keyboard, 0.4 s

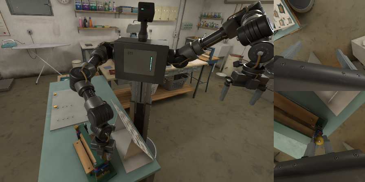R -135 661 416, 0 100 0, 99 0 -17, 25. L 449 313 474, 0 100 0, 98 0 -20, 110. Base. Camera 1668, 2 52 85, 100 -5 0

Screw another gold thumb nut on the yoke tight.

R> q29 z15
